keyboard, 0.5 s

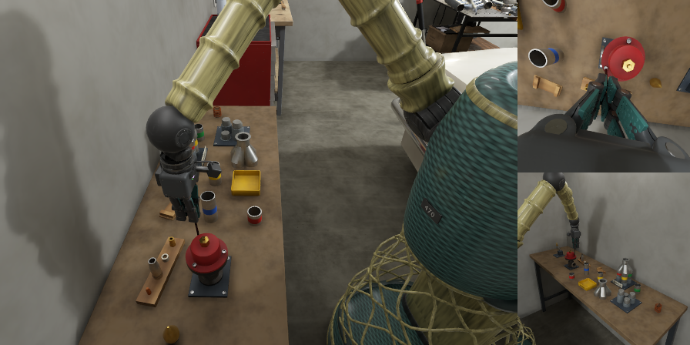R -169 528 480, -2 100 1, -15 0 -99, 4. Camera 735, 0 64 76, 100 0 0

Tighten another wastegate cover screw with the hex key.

> a14 r5 s34 q55 x4
